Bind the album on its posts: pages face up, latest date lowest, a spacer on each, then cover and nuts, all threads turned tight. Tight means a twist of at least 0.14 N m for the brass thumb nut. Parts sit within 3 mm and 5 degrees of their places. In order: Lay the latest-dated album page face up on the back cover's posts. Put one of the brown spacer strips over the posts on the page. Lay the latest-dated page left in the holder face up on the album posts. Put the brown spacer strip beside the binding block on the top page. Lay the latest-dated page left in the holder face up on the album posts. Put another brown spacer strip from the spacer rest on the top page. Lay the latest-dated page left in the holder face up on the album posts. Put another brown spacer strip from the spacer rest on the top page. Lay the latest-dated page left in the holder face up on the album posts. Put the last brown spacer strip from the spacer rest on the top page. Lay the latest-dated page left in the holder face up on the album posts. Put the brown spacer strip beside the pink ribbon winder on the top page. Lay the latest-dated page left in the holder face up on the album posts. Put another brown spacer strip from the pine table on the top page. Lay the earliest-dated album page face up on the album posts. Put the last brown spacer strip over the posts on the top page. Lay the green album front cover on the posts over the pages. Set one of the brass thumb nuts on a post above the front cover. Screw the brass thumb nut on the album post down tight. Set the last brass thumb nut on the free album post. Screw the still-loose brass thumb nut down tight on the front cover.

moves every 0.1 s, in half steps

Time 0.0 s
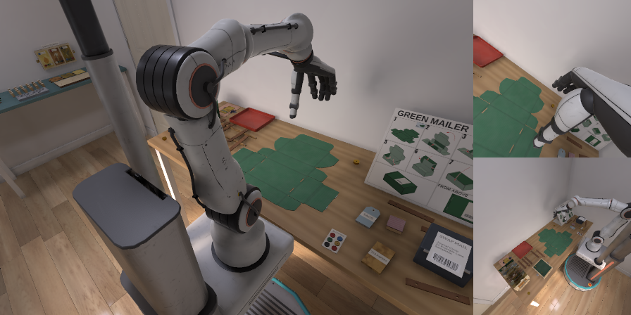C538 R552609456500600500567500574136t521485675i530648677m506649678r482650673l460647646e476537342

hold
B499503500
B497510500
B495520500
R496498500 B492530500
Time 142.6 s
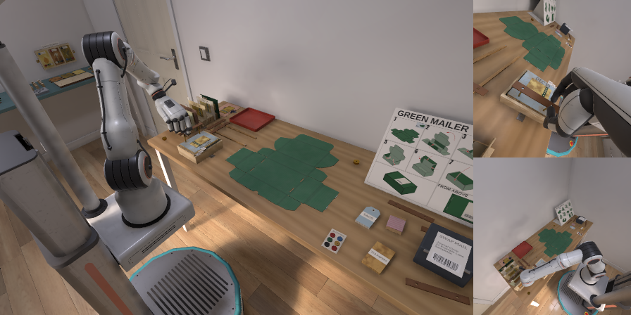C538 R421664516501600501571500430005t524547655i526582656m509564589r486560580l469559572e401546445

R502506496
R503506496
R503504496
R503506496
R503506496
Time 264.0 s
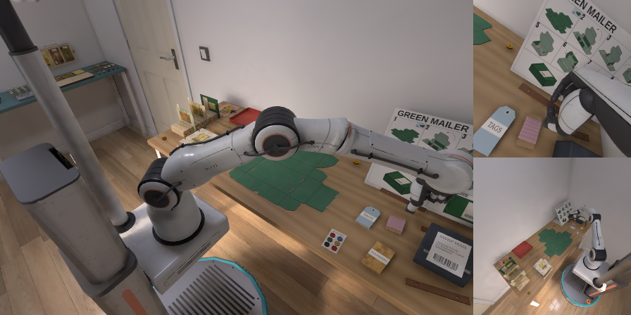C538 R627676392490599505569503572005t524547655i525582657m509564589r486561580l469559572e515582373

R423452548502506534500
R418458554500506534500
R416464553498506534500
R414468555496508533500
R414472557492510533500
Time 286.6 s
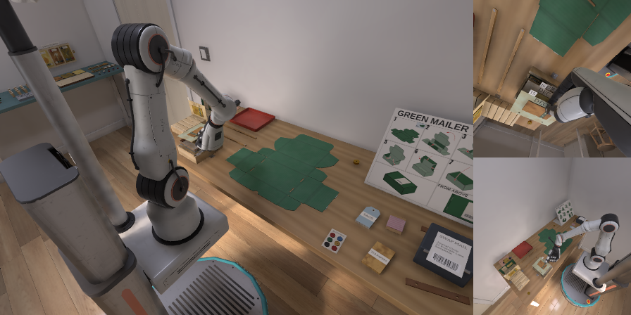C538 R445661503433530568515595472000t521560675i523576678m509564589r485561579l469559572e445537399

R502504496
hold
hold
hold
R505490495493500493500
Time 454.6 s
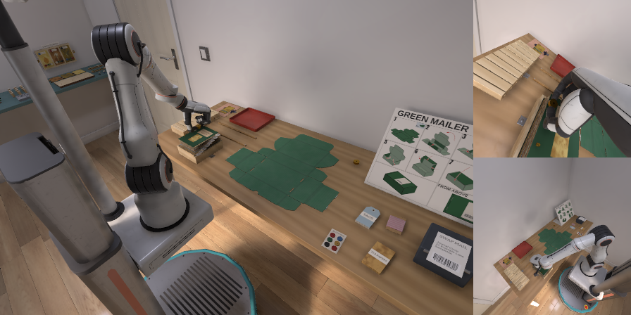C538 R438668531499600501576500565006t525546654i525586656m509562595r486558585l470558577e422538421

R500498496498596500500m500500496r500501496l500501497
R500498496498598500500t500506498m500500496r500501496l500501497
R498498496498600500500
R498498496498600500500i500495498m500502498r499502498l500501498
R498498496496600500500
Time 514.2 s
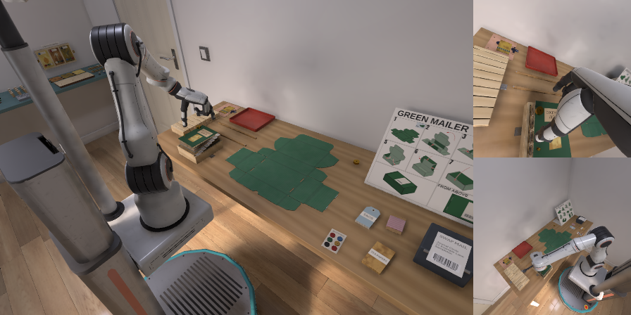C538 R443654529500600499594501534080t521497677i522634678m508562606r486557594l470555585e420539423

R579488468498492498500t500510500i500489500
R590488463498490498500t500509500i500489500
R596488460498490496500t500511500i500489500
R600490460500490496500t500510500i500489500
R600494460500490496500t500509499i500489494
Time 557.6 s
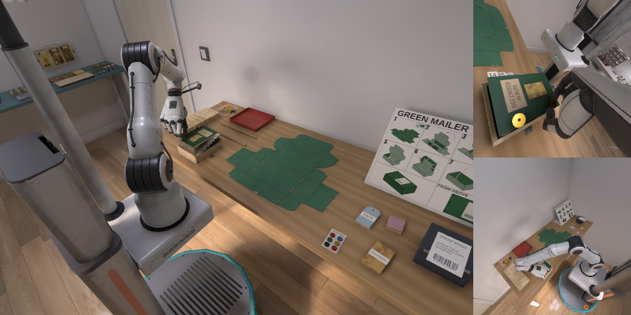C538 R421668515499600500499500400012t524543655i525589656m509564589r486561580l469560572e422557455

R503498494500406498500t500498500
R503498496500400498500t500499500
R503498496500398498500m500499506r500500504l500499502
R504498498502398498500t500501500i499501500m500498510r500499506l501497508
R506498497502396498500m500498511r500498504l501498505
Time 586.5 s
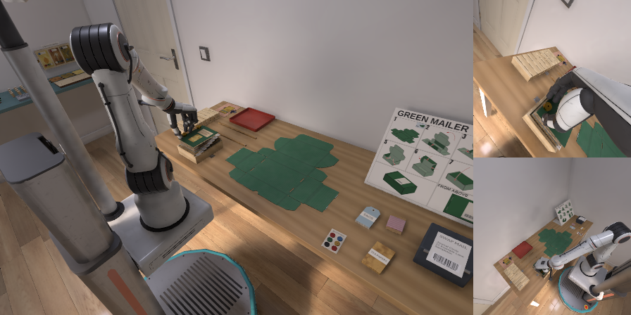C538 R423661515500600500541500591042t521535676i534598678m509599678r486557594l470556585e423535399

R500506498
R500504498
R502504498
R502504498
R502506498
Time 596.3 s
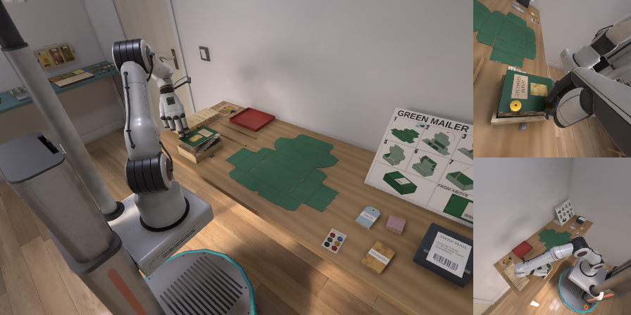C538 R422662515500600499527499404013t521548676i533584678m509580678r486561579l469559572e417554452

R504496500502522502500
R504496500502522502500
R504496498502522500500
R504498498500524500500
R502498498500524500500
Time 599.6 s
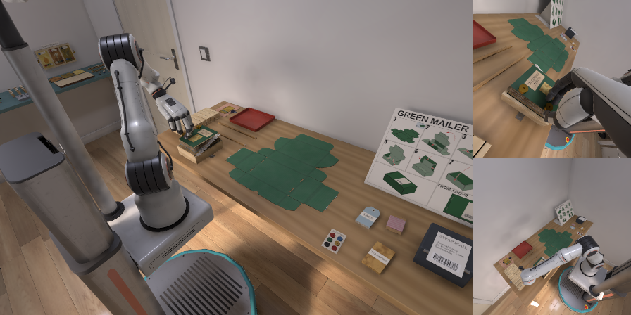C538 R422662515499600500583501444026t521543676i533590678m509590678r486557593l469555584e413548442

R502496498502398498500
R502498498502398498500
R502500496502398498500
R502498496502398498500
R502498496502398500500
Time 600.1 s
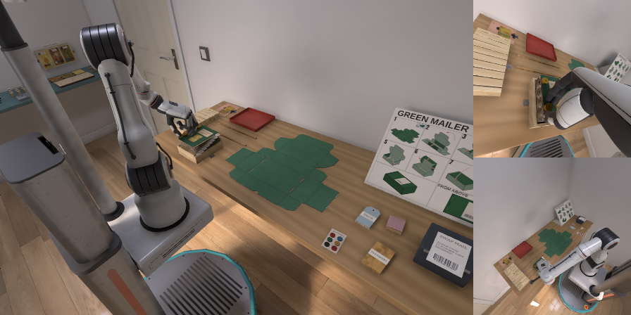C538 R422662515500600499593500536026t521543677i533590678m509590678r486557593l469555584e416538419

R502498496502402500500t500501500
R502498496502406500500
R500500498502416500500
R502500498502434502500
R502498498504462502500i501499499
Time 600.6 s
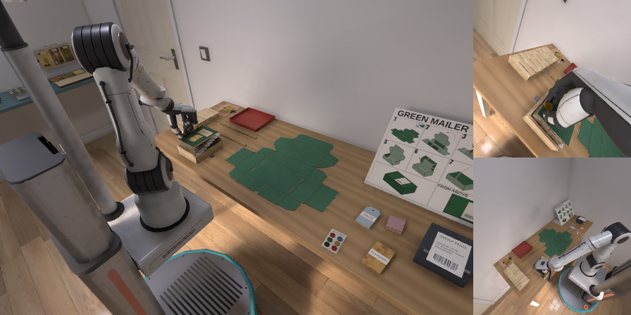C538 R423662515500600499543501590025t522544677i533590678m509590678r486557593l469555584e422535401

Rt500502500i501496499m500498500
Rt500505500i500495500m500495500
hold
R502500500500500500500t499500500i500496500m500495500
Rt500499500i500499500m500495500
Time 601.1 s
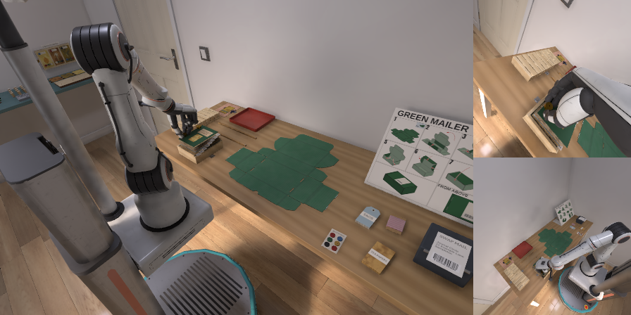C538 R423662515500600500541500591019t521545677i534585678m509584678r486557593l469555584e422535400

Rm500495500
R502500498t500506498i499497499m500499499
Rt501519495i499491497m500495497r500500497l501501498
Rt502530490i498486495m499489494r500500496l501501496
Rr500500496
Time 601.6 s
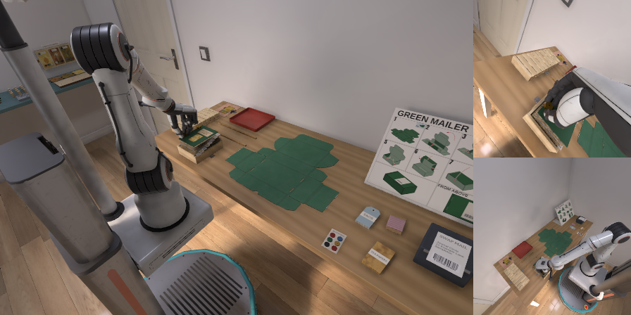C538 R423662515500600500541500591013t521548676i534584678m509580676r486557590l470556582e422535400

Rt503530489i497485494m499489495r500500496l501501496
Rt504531488i496483494r500500496l501501497
Rr500501496l501501497
Rr500501496l500501497
hold
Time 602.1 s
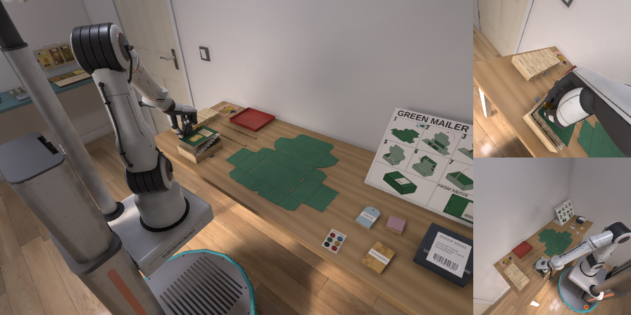C538 R423662515500600500541500591012t521548676i534584678m508579676r486558584l470558576e422535400

Rt504530489r499501496l500501497
hold
Rr499501497l500501497
R502498500500506500500
R502500500500514500500r500502498
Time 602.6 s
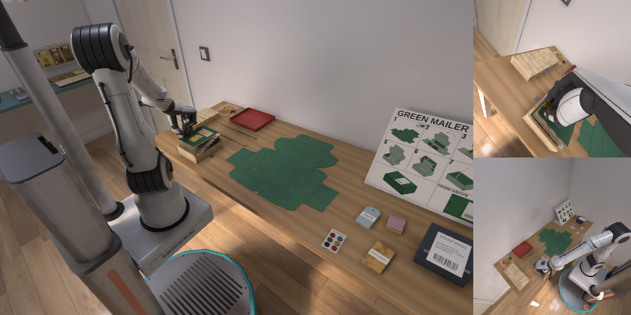C538 R422662515500600500544500590012t521548676i534584678m508579676r486559580l469559573e422535400

R502500500500518500500
R502498500500522500500
R502498500500524500500
R504498500500524500500
R504498500500522500500
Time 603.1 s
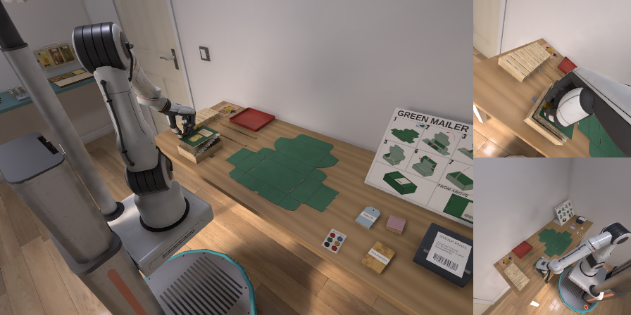C538 R422662515499600501562500579012t521548676i534584678m508579676r486560580l469559572e422535403

R502498500500522500500
R504498502500524500500
R504498502500524500500
R504498500498524498500
R504498500498524498500
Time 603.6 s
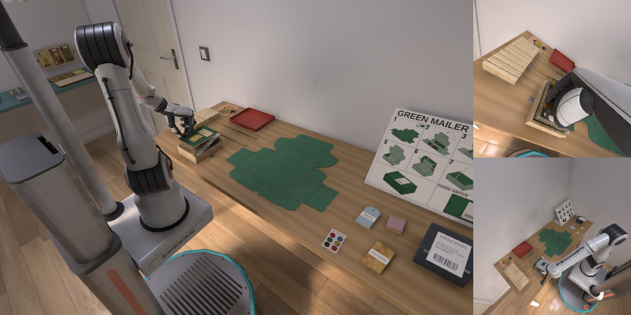C538 R422662515500600500577500564012t520548676i534584678m508579676r486560580l469559572e420536407

R504500500500524500500i497482493m500492496r499501499
R504498502500522500500
R504498502500522500500
R504498500500524500500
R504498500500524500500
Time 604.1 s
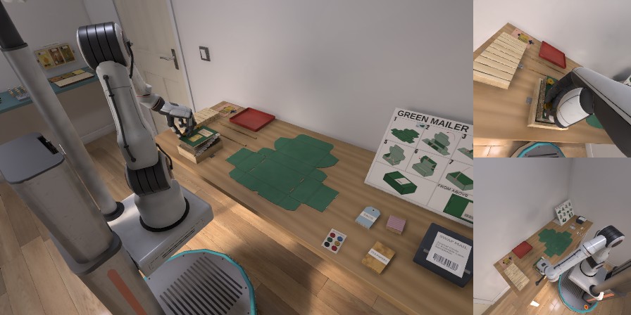C538 R422662515500600501589500546012t519548676i535583678m508580676r485561579l469559572e418536412

R504498500500524500500
R504498500498524500500t507531488
R504498500498524500500
R504498500500524500500
R504498500500524500500
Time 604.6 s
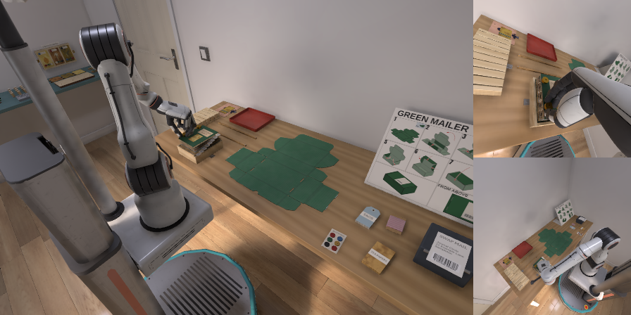C538 R422662515500600501597500525012t520548676i535583678m508580676r485561579l469559572e416538418

R504498500500522500500
R504498500500522500500
R504498500500524500500
R504498500500524500500
R504498500498524500500t508531488
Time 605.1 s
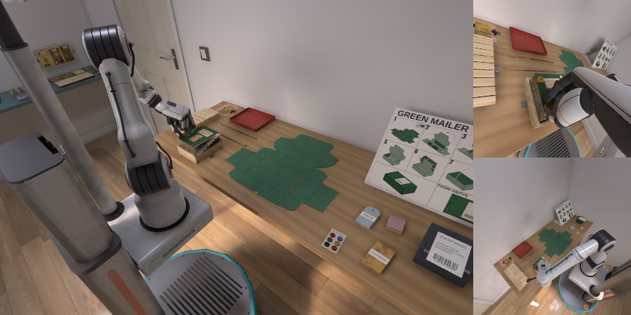C538 R422662515500600501600500504012t520548676i535583678m508580676r485561579l469559572e414540424

R506498499498524500500
R506498499500524500500
R502498498500496500500
hold
hold
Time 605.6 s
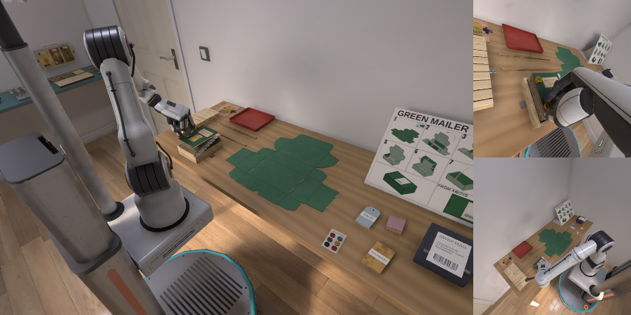C538 R422662515500600500600500499012t521548676i535583678m508579676r485561579l469559572e414540426

R502498500i495482493m500493497
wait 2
R502498500500502500500
R502498500500510500500
R502498500500520502500
R502498500500528502500
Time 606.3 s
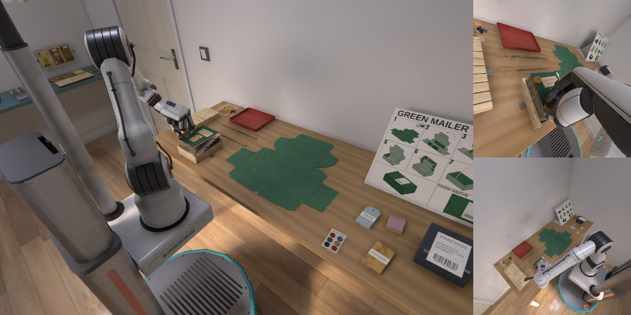C538 R422662515500600500600500491012t521548676i534584678m509580676r485561579l469559572e413541428

R502498500500532500500
R502498500500534500500
R502498500500536500500
R502498500500536502500
R502498500500536502500
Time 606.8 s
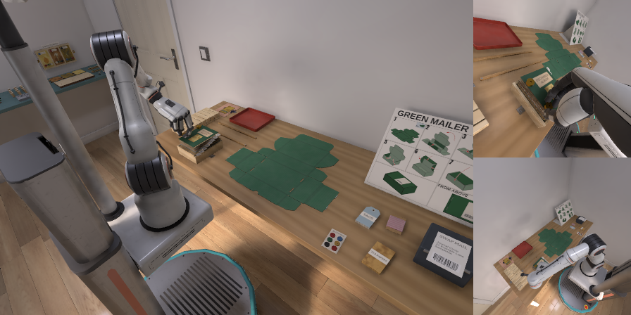C538 R421662515500600501592500461012t521548676i534584678m509580676r485561579l469559572e412545436

R502498500500536500500
R502496500498534500500
R502496500498534502500
R502498500500534502500
R502498500500536502500
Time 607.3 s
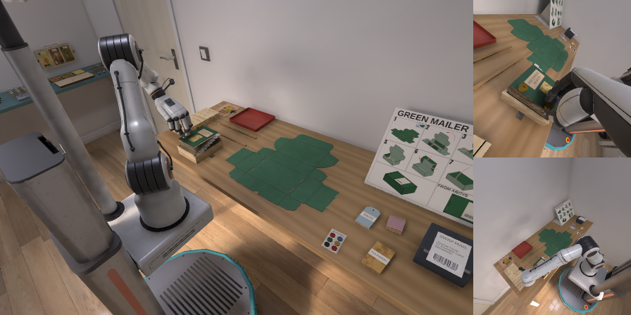C538 R421663515500600500574500433012t521548676i534584678m509580677r485561579l469559572e413549443

R502496498500536500500
R502496498500534500500
R502498500500534502500
R502498500500536502500
R502496498500536502500
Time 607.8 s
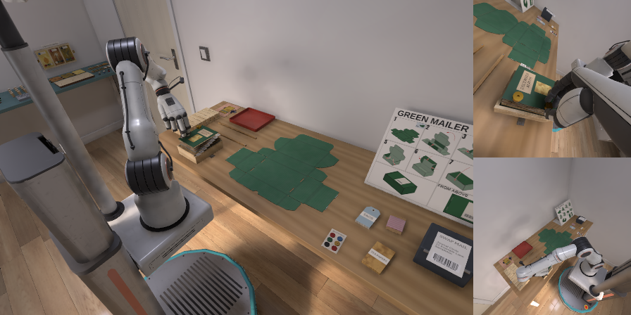C538 R421663515500600500549500413012t521548676i534584678m509580677r485561579l469559572e415552449

R502496498500534502500
R502496498500534502500
R502498498500536500500
R502498498502536500500i496480492
R502498498502534502500
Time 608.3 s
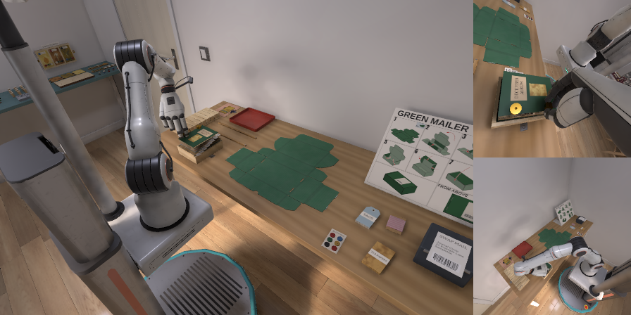C538 R421663515500600500518500402012t521548676i534584678m509580677r485561579l469559572e418555452

R502496498500534502500
R502496498500534502500
R502498498500536502500
R502496498500536502500
R502496498502532502500
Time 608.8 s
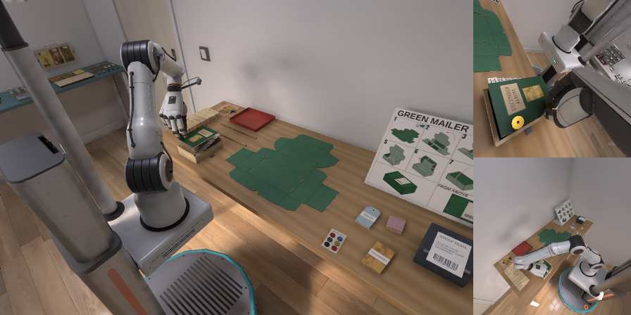C538 R422663516500600499486499401012t521548676i534584678m509580677r485561579l469559572e422556454

R502496496502520500500
R502496496
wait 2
Rt504516496i498490497m500496499l500500499
Rt500501500i500500501m500499500l500500501
Rt500499500i500501500m500501500l500500501
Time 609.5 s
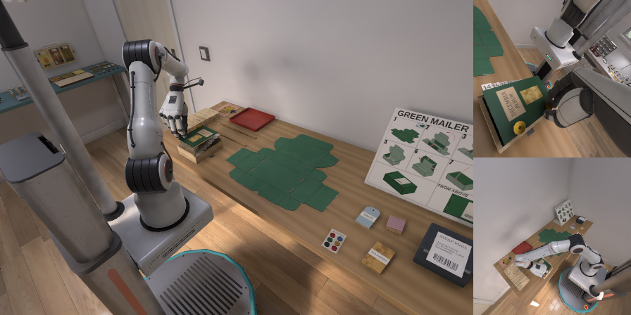C538 R421662516500600500477500403015t520547677i534584679m509581677r485561579l468559572e423556454

Rt500499499i500502499m500502499l501500500
Rt501499499i500502499m500503499l501500500
Rt501499500i500503500m500503500
Rt501497500i500503500m500504500
hold
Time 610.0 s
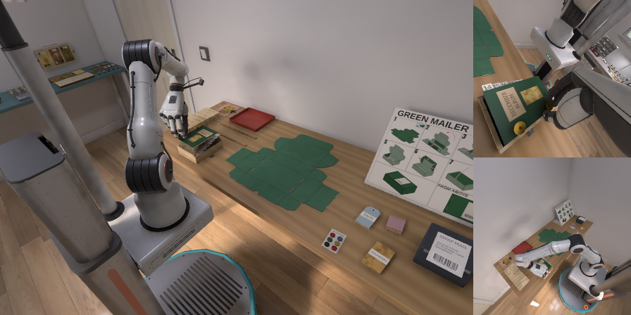C538 R422662515500600500477500403022t521543676i534588678m509586676r485561579l468560572e424555453

R500498498500498502500t500499500
R500496498500492502500m500502501r500498503l500499502
R500496498500478500500m500502501r500498505l502496505
R500498498502460500500m500502501r501496507l502496506
R500498496502440500500r500498508l501500505
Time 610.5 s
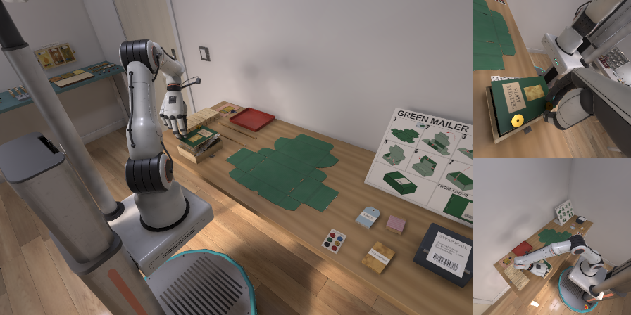C538 R422662516499600501499501400025t521543676i534589678m509588677r486557586l470556578e422555453

R500498496500420498500m500501500r500499506l501500504
R500498496500410498500r500500506l501499504
R500498496502406498500r500500503l501498504
R502498496502406498500r500500503l500500503
R502498496502406496500
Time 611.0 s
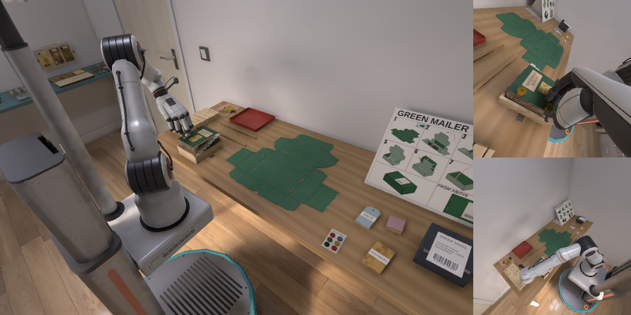C538 R422662515498600501575502434025t521543676i534589678m509589677r486557593l470555584e414549444

R502498496502408496500
R500498496500408498500
R500498496500406498500
R502498496502406498500
R502498496502406500500
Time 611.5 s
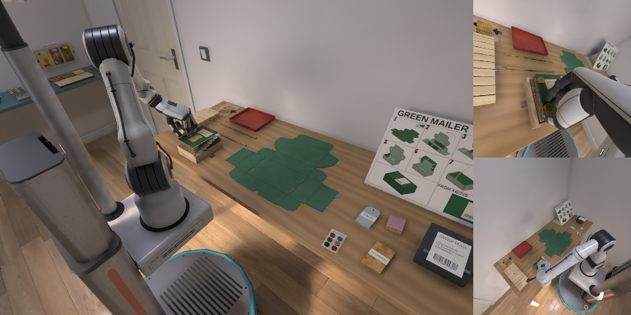C538 R422662515499600499599501516025t521543676i534589678m509589677r486557593l469556584e415540424

R502498496502408500500
R502498496504408500500
R502498496504408500500
R500498496502416500500
R502500496502430502500
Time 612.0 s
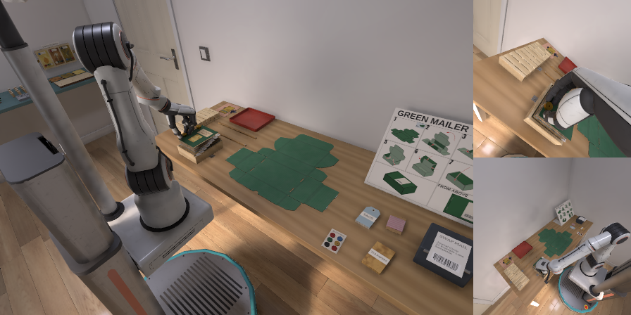C538 R422662515500600499554501584025t521543676i534589678m509589677r486557593l469556584e422535403

R502500498502454502500
R504498498502480502500t500500501
Rt500503500i500496500m500496500
R502500498502500500500t500504500
Rt500505500i500496500m500496500
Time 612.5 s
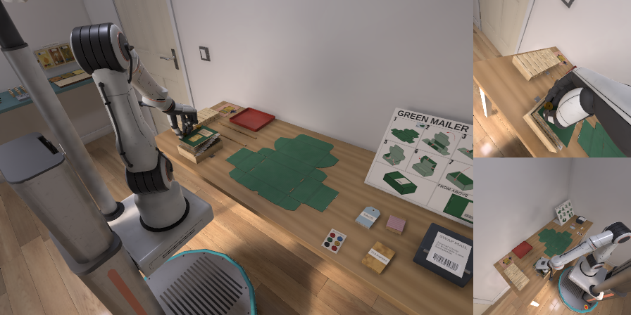C538 R422662515500600500541500591019t522546677i534587678m509586677r486557593l469556584e422535399

Rt499504500i499501500m500496500
Rt499501500m500496501
Rt499499500m500496501
Rt500506498i500497499m500499499
Rt501518494i499491497m500494496r500501497l501500498
Rt503530490i498486496m500489494r500500496l501501496
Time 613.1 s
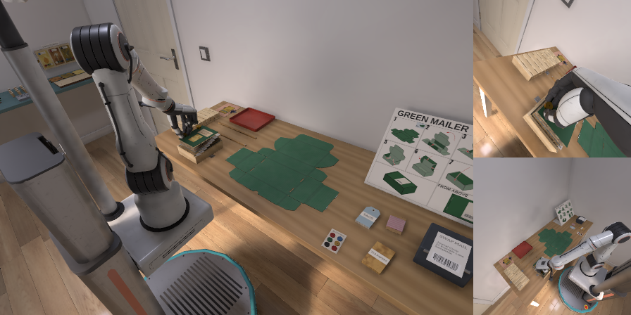C538 R422662515500600500541500591015t522548676i534587678m509582677r486557593l470556584e422535399

Rt503532488i497484495m499487493r500500496
Rm499487494r500500496l501501496
Rr500500496l501501497
Rr500501496l501501497
Rr500501496l500501497
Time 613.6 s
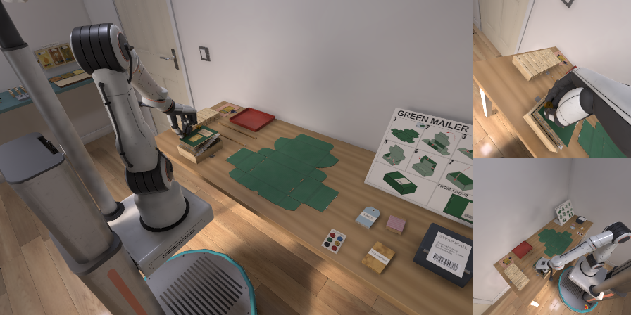C538 R422662515500600501541500591012t522550676i534586678m508581677r486557586l470557578e422535399

hold
Rr500501496l500501497
hold
R502498500500506500500r499501497l500501497
R502500498500516500500
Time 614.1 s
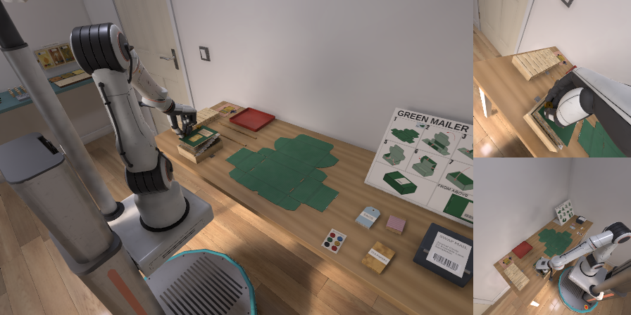C538 R422662515500600500542500591012t521550676i534586678m508581677r486559581l469559573e422535399

R502500498500524500500r499502498
R502498498500530500500
R502498498500534500500
R502500498500536500500t507529489r500501499
R502500498500536500500t507526490i498486495m500488494
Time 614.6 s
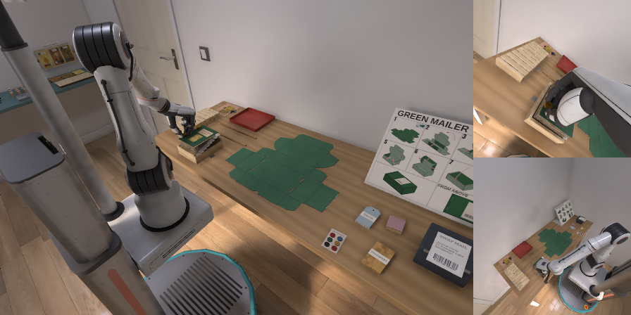C538 R422662514500600501566500575010t519551676i534586678m508579676r486560579l469559572e421535404

R500498500500534500500t507521493i498488496m500495497r500501499
R500498502498534500500t507524491i497485495m500496498
R500498502498534500500t508527490i496484495m500495498
R502498500498534500500t509529489i496483494m500494497
R502498500500534500500
